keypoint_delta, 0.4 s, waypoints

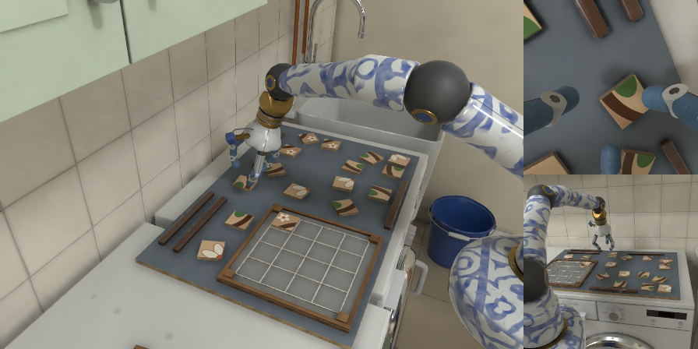R -18 571 882, -27 95 12, -7 -15 99, 57, tips 0 -37 147, 32 18 146, -32 19 146. Base. Camera 651, 1 55 83, 100 -2 0

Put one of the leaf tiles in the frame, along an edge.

R475533543502500498496499498t500500500i500500500m500500500 B500500500
